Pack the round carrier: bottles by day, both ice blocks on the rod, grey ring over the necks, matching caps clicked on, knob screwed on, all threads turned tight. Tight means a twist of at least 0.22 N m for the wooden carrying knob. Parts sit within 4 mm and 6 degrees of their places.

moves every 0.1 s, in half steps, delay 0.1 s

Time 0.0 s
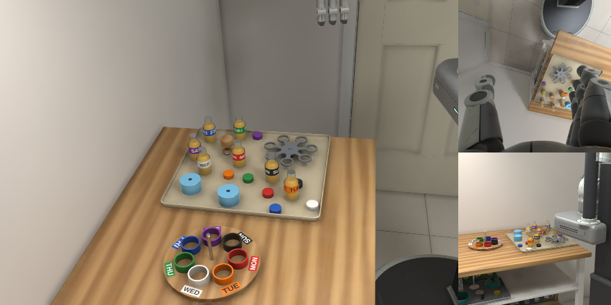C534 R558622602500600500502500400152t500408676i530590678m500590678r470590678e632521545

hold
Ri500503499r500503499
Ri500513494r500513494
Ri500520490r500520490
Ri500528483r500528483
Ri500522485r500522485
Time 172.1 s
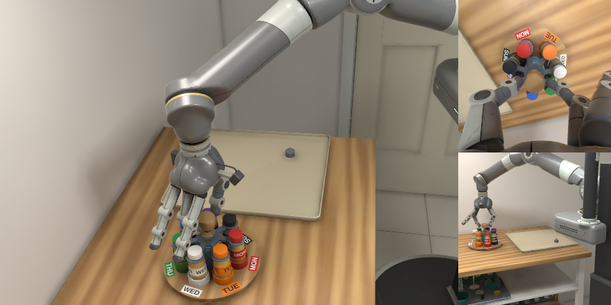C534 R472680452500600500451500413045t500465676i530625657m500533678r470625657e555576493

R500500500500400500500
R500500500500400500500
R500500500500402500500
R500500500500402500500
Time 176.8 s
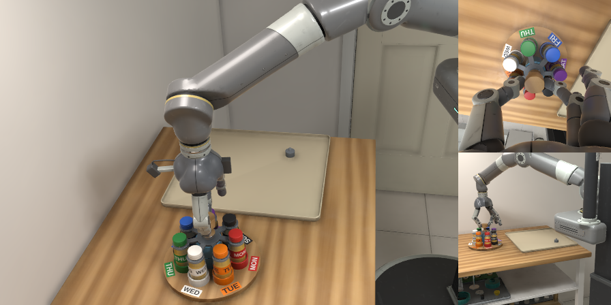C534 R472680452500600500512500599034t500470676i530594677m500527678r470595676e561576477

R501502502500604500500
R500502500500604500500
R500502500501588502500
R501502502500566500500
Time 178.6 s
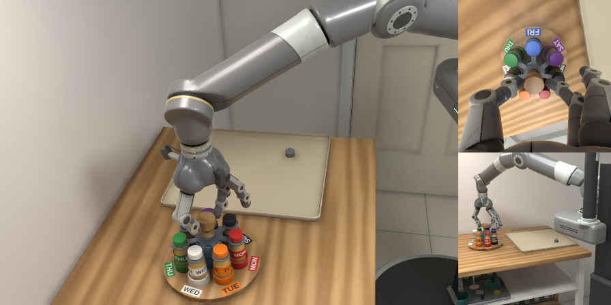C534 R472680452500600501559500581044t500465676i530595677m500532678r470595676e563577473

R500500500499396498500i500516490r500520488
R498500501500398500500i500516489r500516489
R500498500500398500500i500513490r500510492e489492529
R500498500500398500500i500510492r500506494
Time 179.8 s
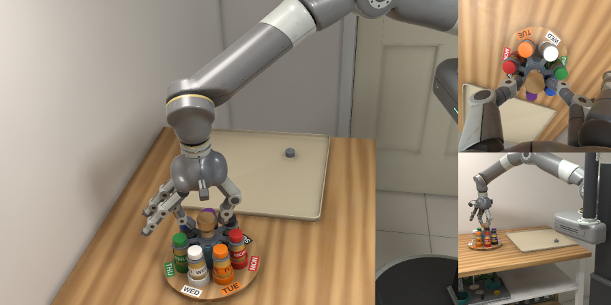C534 R472680452500600500402500480046t500464676i530625656m500533678r470624657e557575489

R500500500500398500500
R500500500500398500500
R500498500500398500500
R500500500502398499500
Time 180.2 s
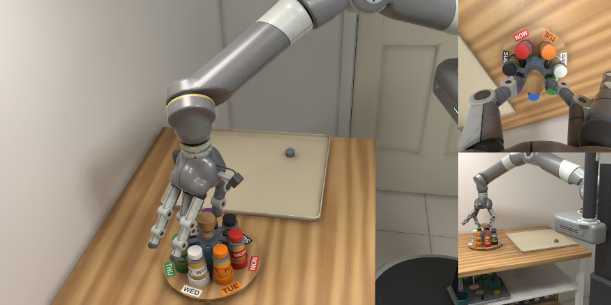C534 R472680452500600500446500416046t500464676i530625656m500533678r470625657e555575493

R498500501502400499500
R500500500500402500500
R501500502500402500500
R501498502500402500500
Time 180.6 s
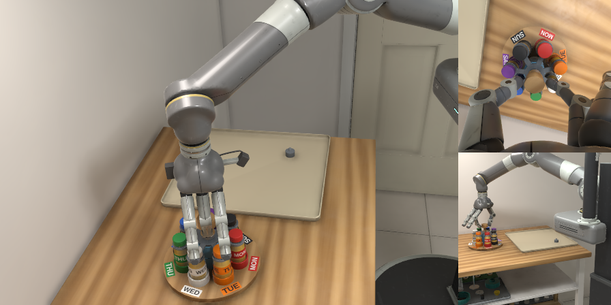C534 R472680452500600500521500402046t500464676i530625656m500533678r470625657e554577496

R500500500500402500500
R500500500500404500500
R500500500500418500500
R500500500500436500500
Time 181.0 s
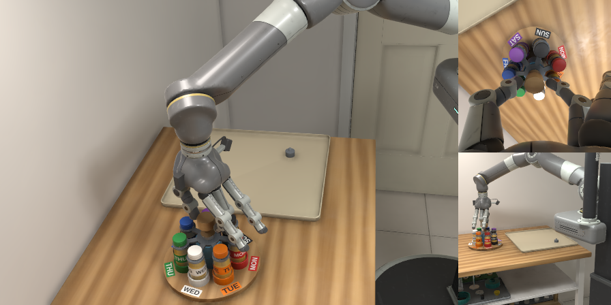C534 R472680452500600500583500444046t500464676i530625656m500533678r470625657e553577500

R500500500500462500500
R500500500
hold
hold
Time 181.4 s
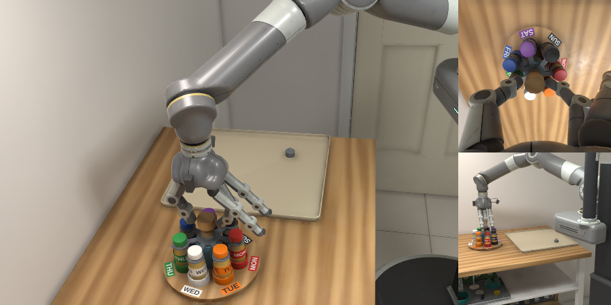C534 R472680452499600500596501473046t500464676i530625656m500533678r470625657e552578501

R500498500500500500500t500502500m500498500
Rt500505500m500495500
hold
R500500500t500505500m500495500
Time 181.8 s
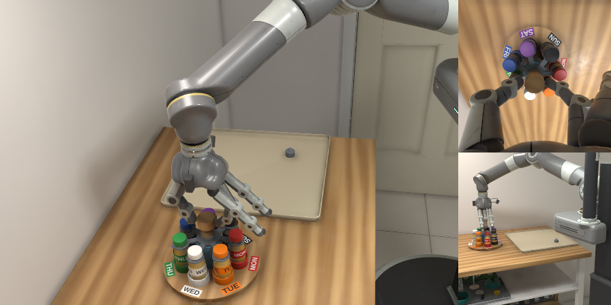C534 R472680452500600500596500473040t500467676i530625656m500530678r470625657e552578501

Rt500505500m500495500
Rt500502500i500499501m500496499r500499501
Rt500507498i500494505m500488496r500494505
Rt500511496i500493506m500482493r500493506
Rt500512496i500493506m500481494r500492506
R500500500500516500500t500513496i500492506m500481494r500492506
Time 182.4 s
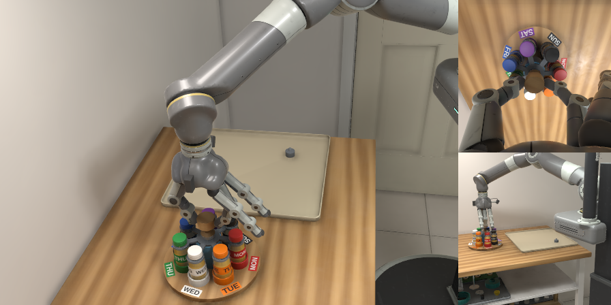C534 R472680452500600500596500473034t500470676i530621660m500527678r470620661e552578501

R500500500500538500500i500492506r500492506
R500500500500564500500i500492506r500492505
R500500500500586500500i500492505r500492505
R500500500500596500500i500492505m500481494r500492505e502498490
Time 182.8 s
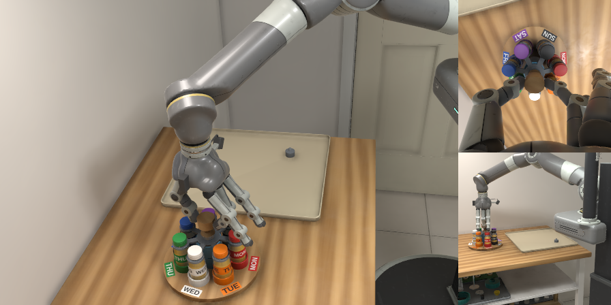C534 R472680452500600500585500447034t500470675i530612667m500527678r470611667e553578499

R500500500500598500500i500492505r500492505
R500500500500598500500i500492504r500492505
R500500500500598500500r500493504
R500500500500598500500
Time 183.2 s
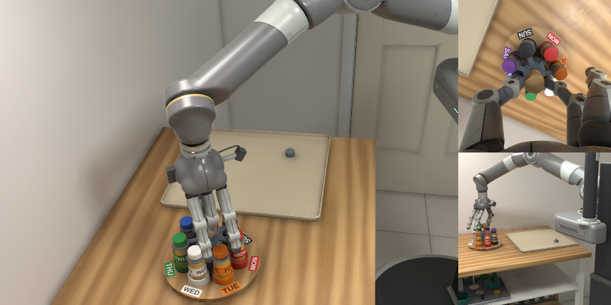C534 R472680452500600500525500403034t500470675i530602673m500527678r470601673e553577497

R501500502500600500500i500496502
R501500502500604500500
R500500500500604500500
R501500502500602500500
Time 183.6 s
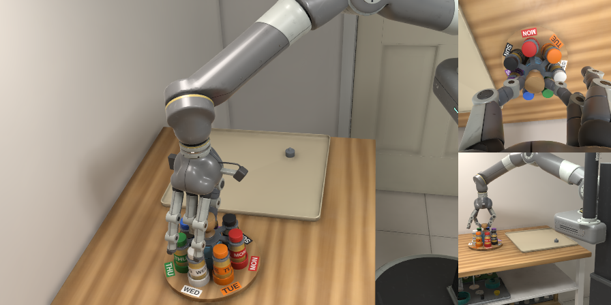C534 R472680452500600500450500414034t500470675i530597676m500527678r470597676e555576493

R501500502500602500500
R501500502500604500500
R500500500502604499500
R500500500502602499500
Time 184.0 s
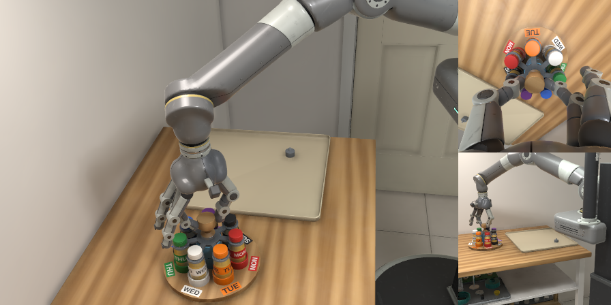C534 R472680452500600500403500476034t500470675i530595676m500527678r470597676e557575489

R503500501501602502500
R503500501501604502500
R501502502500604500500
R500502500500602500500
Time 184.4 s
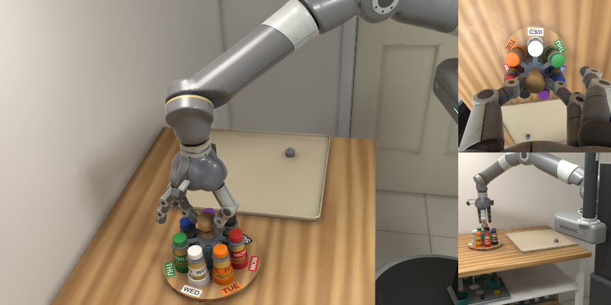C534 R472680452500600500415500553034t500470675i530595676m500528678r470597676e559575484

R501500502500602500500
R501502502500602500500
R503502501500602500500e508502483
R503502501500604500500
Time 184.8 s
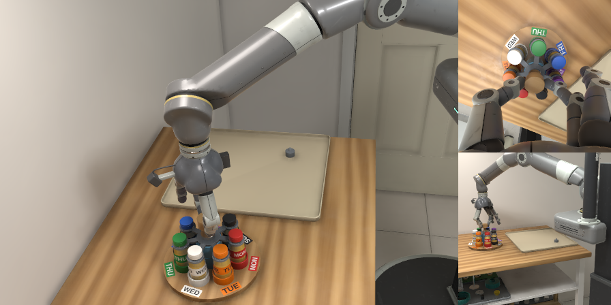C534 R472680452500600500478500598034t500470675i530595676m500527678r470597676e560576479

R500502500502604499500
R502502499502602499500
R502502499501602502500
R501502502501594502500
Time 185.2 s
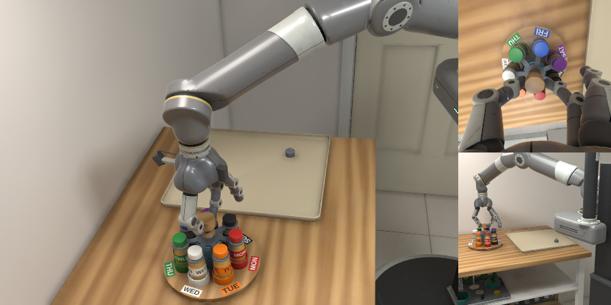C534 R472680452501600500555500584034t500470675i530595676m500527678r470597676e562578474

R500502500500572500500
R500502500500546500500
R500500500500520500500
hold
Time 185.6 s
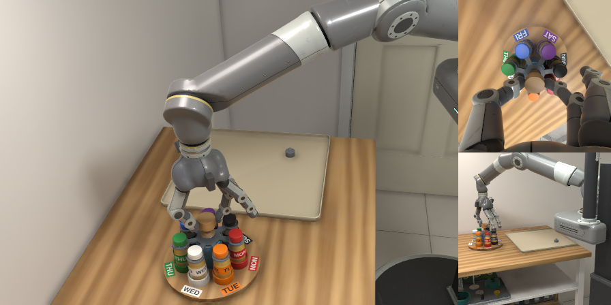C534 R472680452500600500591500541034t500470675i530595676m500527678r470597676e564579471

hold
R500502500500500500500t500507498m500489497
Rt500501500m500499500
Rt500499500m500501500
R500502500500496500500t500497500m500502500
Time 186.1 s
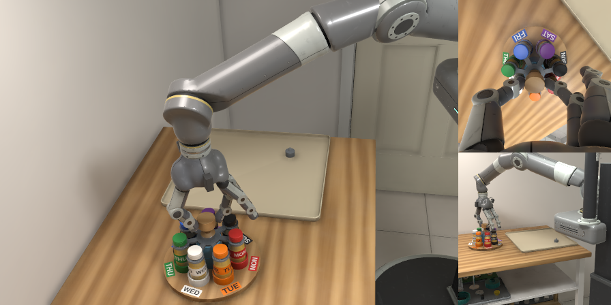C534 R472680452500600500592500539036t500470676i530595676m500529678r470597676e564579471

R503502501500478500500t500496500m500503500
R501500502500454500500m500503500
R500498500500426500500t500497500
R500498500500406500500t500499500i500505497r500505497
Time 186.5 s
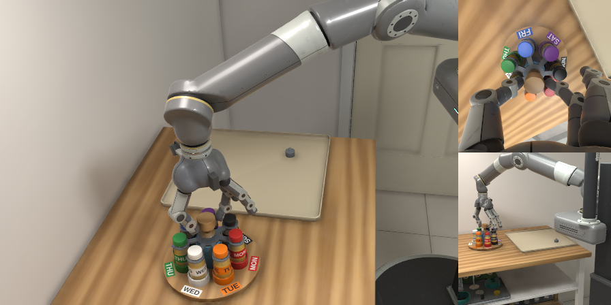C534 R472681452500600500579500561042t500466676i530595676m500532678r470597676e563578472

R500498500500398500500t500499500i500517491m500501500r500515491
R500498500500398500500i500517490r500516490
R500500500499398498500i500516489m500501500r500516489
R500500500499396498500i500511492r500514490
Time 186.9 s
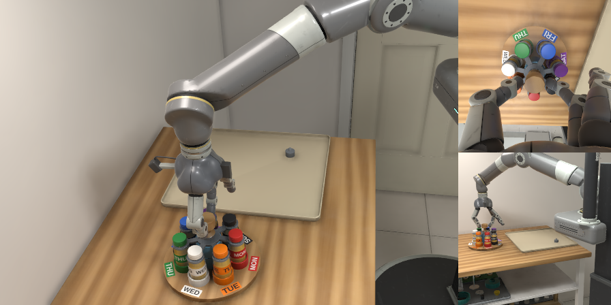C534 R472680452500600500513500599044t500465676i530611668m500533678r470611668e562576476

R498500501500396500500i500512491r500511492
R500498500500398500500r500507494
R501498502499398498500i500504496
R500498500499398498500
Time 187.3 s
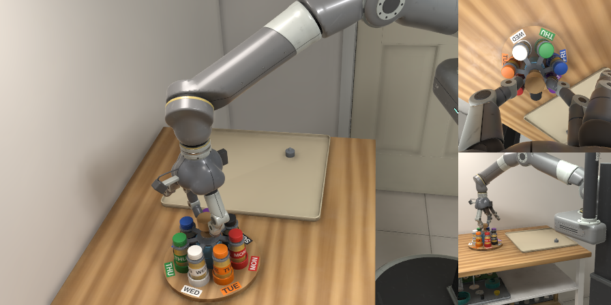C534 R472680452500600501438500578045t500465676i530623659m500533678r470623659e560576481

R500500500500398500500i500502498r500504496
R500500500500398500500
R502500499499398498500i500503497r500505496
R501500502499398498500i500505496r500505496
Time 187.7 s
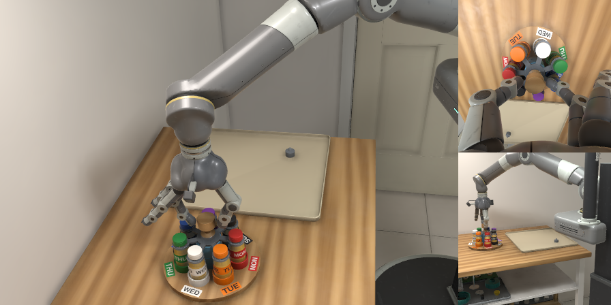C534 R472680452500600501400500510045t500465676i530622660m500533678r470621660e558575486

R501500502499396498500
R500500500500396500500i500503497r500501499
R500500500500398500500
R500500500500398500500e490504527
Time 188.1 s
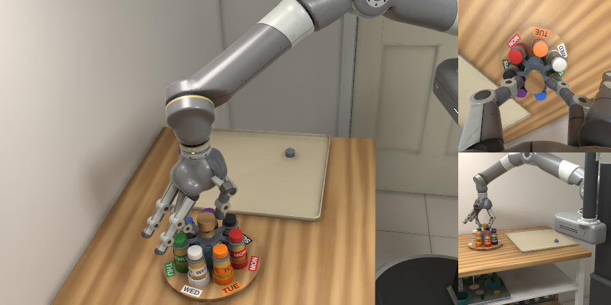C534 R472680452500600501424500435045t500465676i530625657m500533678r470624658e556576490

R499498503499400498500
R499498503499402498500
R500500500500402500500
R502502499500402500500
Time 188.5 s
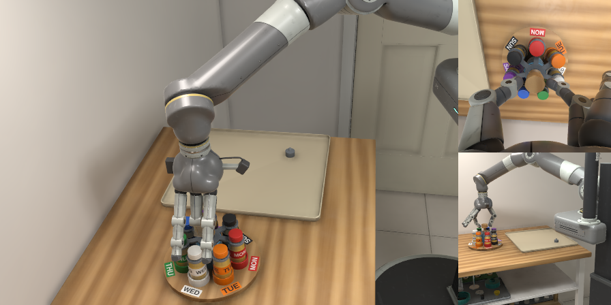C534 R472680452500600500491500400045t500465676i530625657m500533678r470624658e554577495

R500500500500402500500
R500500500500402500500
R500500500500404500500
R500500500500404500500
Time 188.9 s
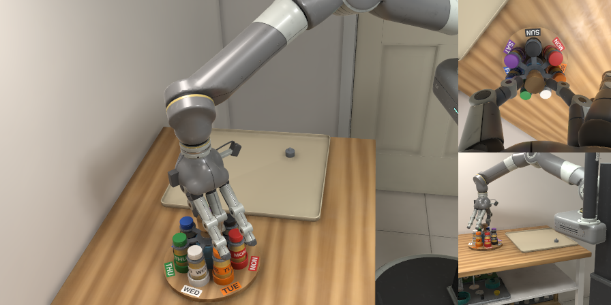C534 R472680452500600500563500422045t500465676i530625657m500533678r470624658e553578498

R500498500500416500500
R500498500499434498500
R500500500500460500500
R500502500500484500500
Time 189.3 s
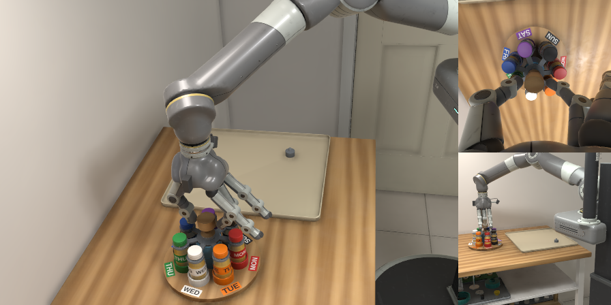C534 R472680452500600500595500470045t500465676i530625657m500533678r470624658e552579501

hold
hold
Rt500505500m500495500
hold
Rm500495500
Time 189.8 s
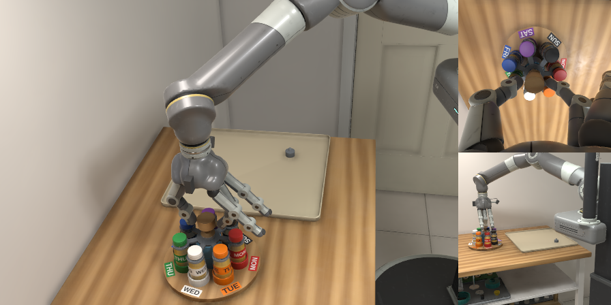C534 R472680452500600500596500473044t500465676i530625657m500533678r470624658e552579501

Rt500499500m500495500
Rt500501500m500499500
Rt500506499i500497502m500492498r500499500
Rt500511497i500493506m500486495r500496504
Rt500514496i500493506m500481493r500492506
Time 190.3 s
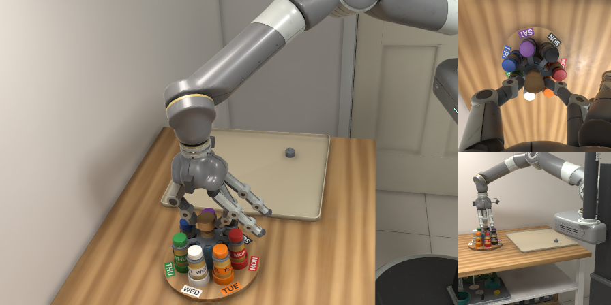C534 R472680452500600500596500473037t500468676i530624658m500528678r470623659e552579501

R500498500500506500500i500492506m500482494r500492506
R500498500500524500500t500513496i500492506m500481494r500492506
R500498500500548500500i500492506r500492505
R500498500500574500500i500492505r500492505
